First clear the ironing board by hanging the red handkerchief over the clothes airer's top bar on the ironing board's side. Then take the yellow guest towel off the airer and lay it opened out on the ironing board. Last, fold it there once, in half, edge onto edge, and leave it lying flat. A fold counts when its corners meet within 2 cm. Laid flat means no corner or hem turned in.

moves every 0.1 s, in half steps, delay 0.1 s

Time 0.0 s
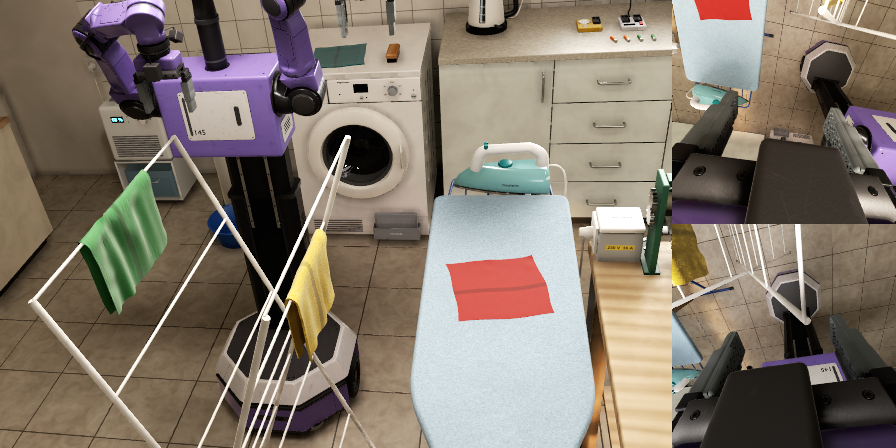C534 R387664622500600500402500518094e335634683 L503636630500600500402500519094e454625682

hold
R500500504 L510516495508514495500
R503500511 L526542485519536488495e493508470
R504500524 L541568476531554484500e485514451
R510500537 L548578468537564478495
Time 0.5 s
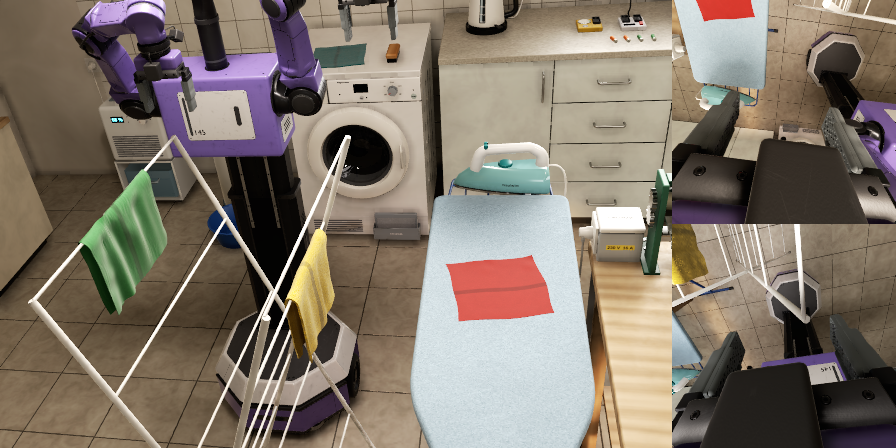C534 R387664623500600500402500518094e335634683 L505640629504600505404502530089e454625681

R512500552 L552580466540566477500
R515500568 L553578464540568477500
R518498582e472484537 L556576466540566477500
R520498590e465492526 L557574465539566475495
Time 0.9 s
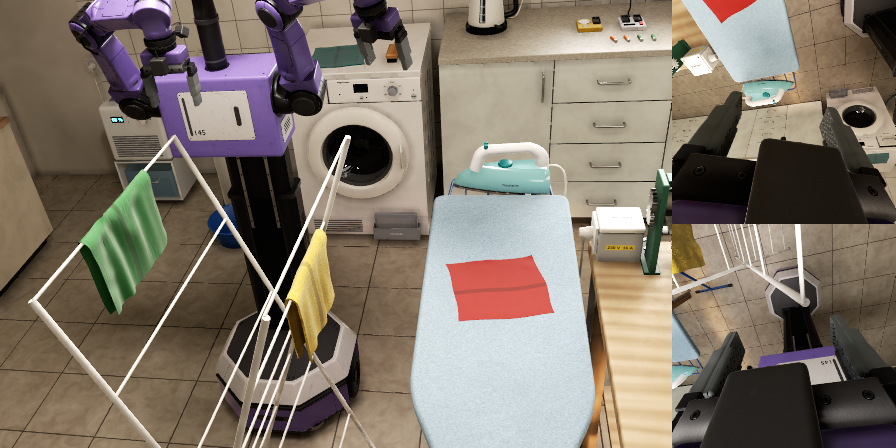C534 R390664631500600500402500518094e333631688 L514653623522595523423502564086e452628673

R520500590e458500512 L559572461539566475500
R517500583e461502509 L558568456539566475497
R515500575e470502507 L558564451541566476500
R515500568e476504504 L558560451540566477500
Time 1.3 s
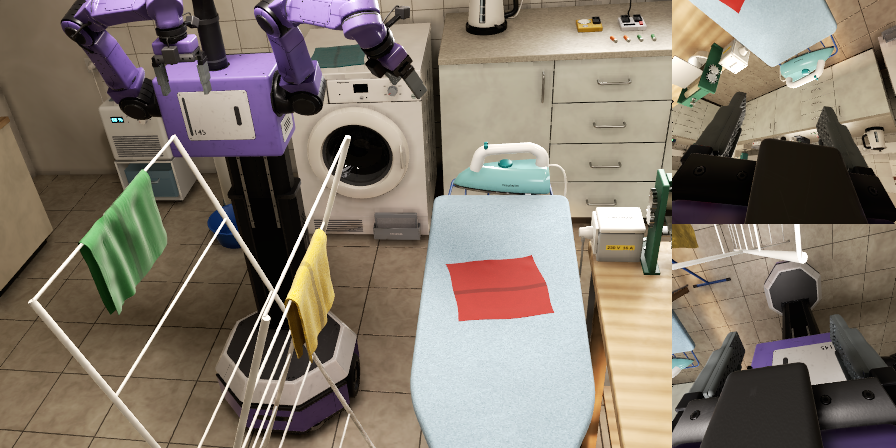C534 R393664646500600499402500518094e326630692 L524665616545584532452493587078e451630667

R513500555e483504501 L558558451540568477500
R509500539 L558554451540568477495
R505500522 L556550447539568479500
R501500510 L552548445539568479497
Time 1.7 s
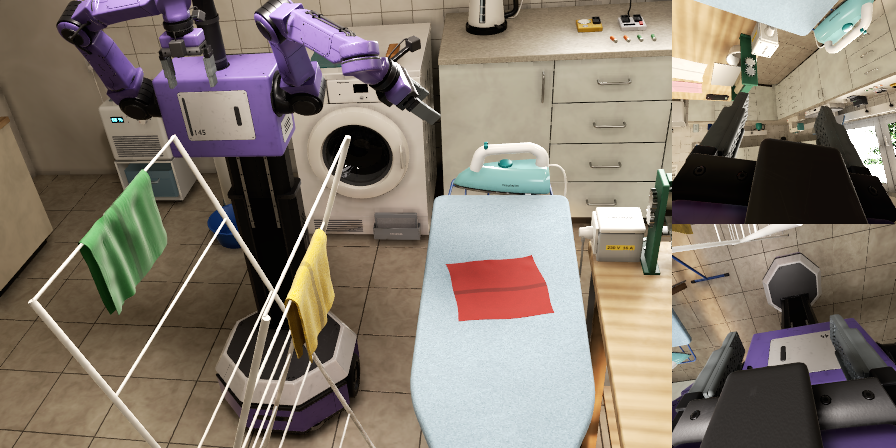C534 R395664655500600499402500518094e323630693 L534675608566569528486474596073e451633663

L549544443540568480500
L546542444540568480500e504508486
L544540445539568482500e506508487
L541538445541568483495
